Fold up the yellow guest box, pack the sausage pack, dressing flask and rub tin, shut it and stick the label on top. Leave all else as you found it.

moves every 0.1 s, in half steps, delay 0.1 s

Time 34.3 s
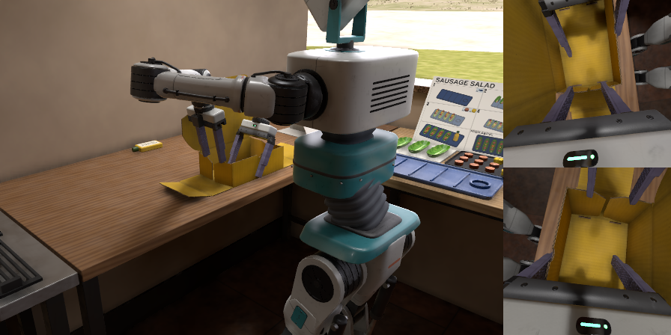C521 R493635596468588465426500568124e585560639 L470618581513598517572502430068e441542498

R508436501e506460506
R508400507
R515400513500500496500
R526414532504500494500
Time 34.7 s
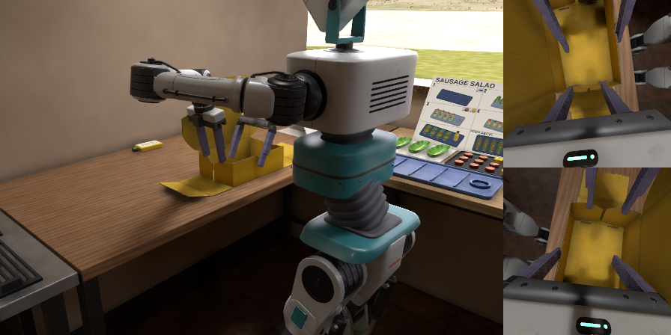C521 R495620597470589464427503568128e587550641 L470618581513598517572502430068e441542498

R536432551507500492500
R549462570507500492500
R558492583509500493460
R560504589509502493500
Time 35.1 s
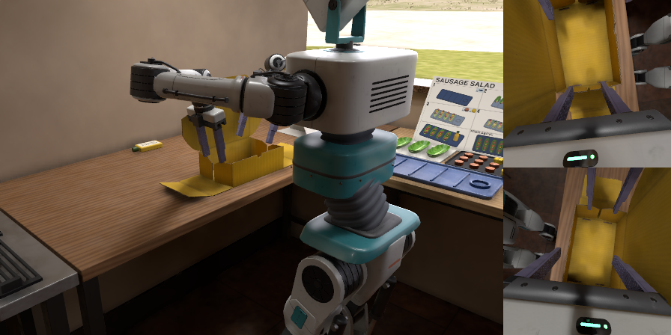C521 R503608606474591469427502568128e594545642 L470618581513598517572502430068e441542498

R560506589509502493500e554492502
R562510589509500493500e548494500
R564516587509500493500e546496497 L500534498496500498518
R566518585509502493500
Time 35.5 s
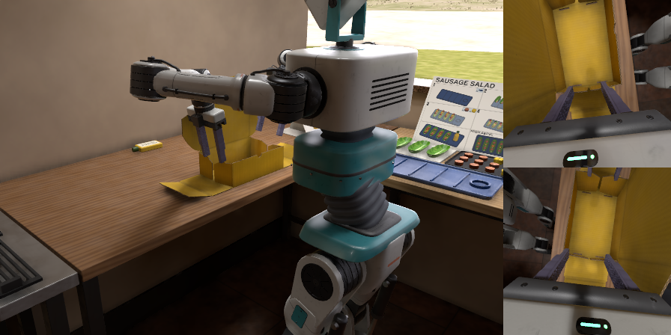C521 R519609627478594476428501569088e609544642 L470618581513598517572502430068e441542498

R566516583509502493500
R566518583509500493500
R566520581506500494500
R566522581
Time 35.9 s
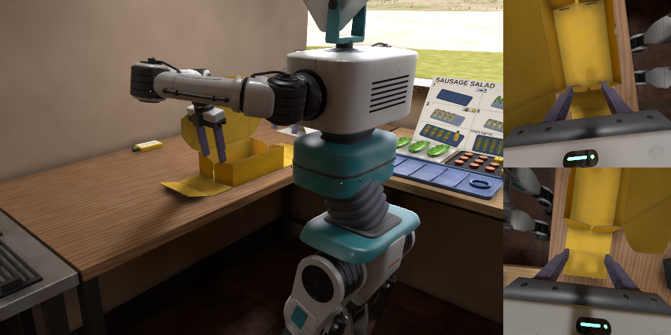C521 R534612645482597482428500569088e620545640 L470617581513598518572503430083e441541498

R560528577
R548554560500500498500
R531576540e506514500
R512580521 L502544496
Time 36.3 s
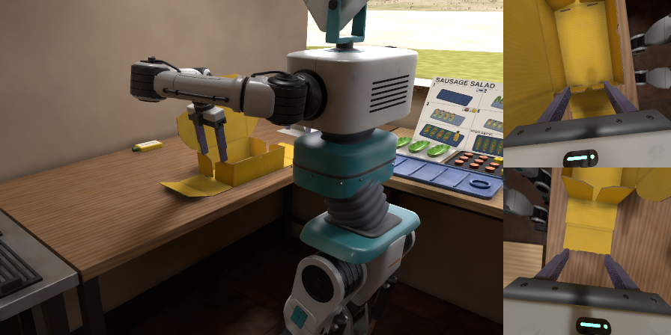C521 R545619658482597482428500570088e625548639 L470617581513598518572503430083e441541498

R499570508 L504546498
R498554502 L506548500
R496534504 L506550500
R496518504
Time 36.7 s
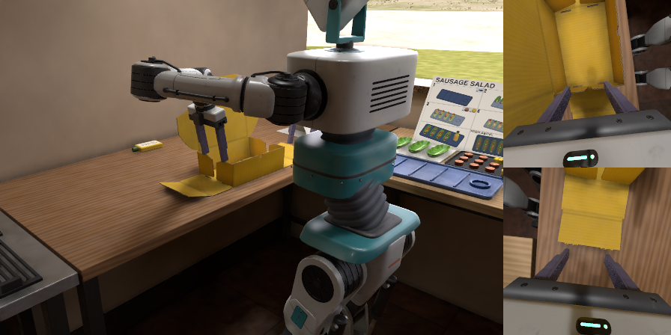C521 R548634660483597482428500570088e623552639 L470617582513597518572503430082e441542499

hold
hold
hold
hold
hold
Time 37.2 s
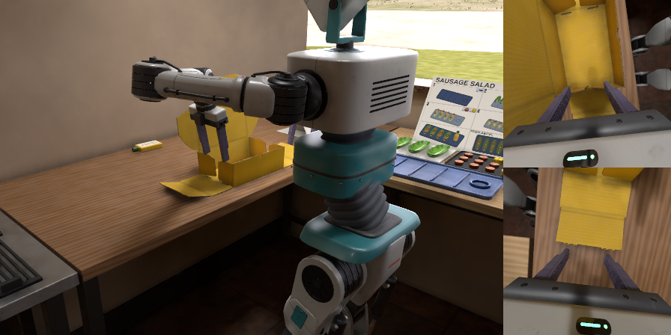C521 R547635661483597483428500570088e623552639 L471617583513597518572504430082e441542499

R494504504
R492504505
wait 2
R496504502
R484502495
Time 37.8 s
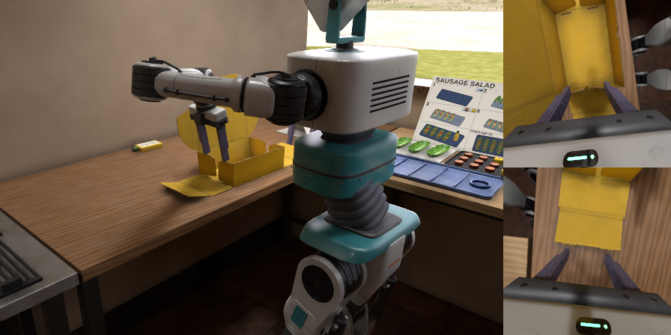C521 R547635661483597483428500570088e623552640 L471617583513597519572504430082e441542499

R473496486
R471476484496500502500
R473460482494500506500
R466456473491500509500
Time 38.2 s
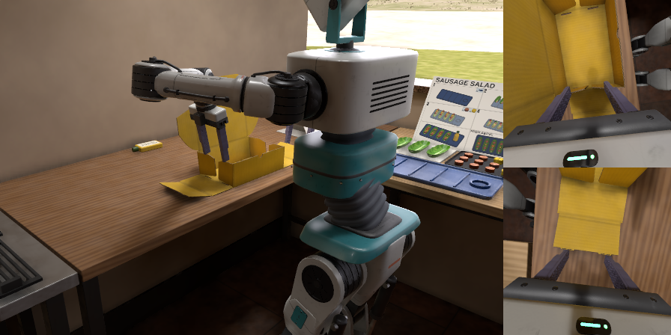C521 R543631658482597481428500570088e622551640 L471617583513597518572504430082e441542499

R460462465489500509500
R457470461489500509500
R457484461489500507500
R464532469494500506500
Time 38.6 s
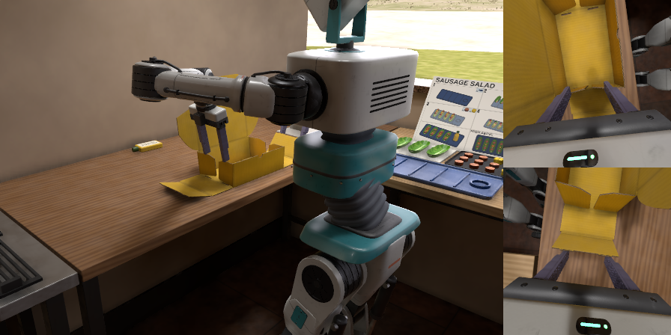C521 R537624652476594476428499569088e621550640 L471617583513597519572504430082e441542499

R474572478
R483552487496504498500
R485506489496508498500
R481464489496514498500e498482502
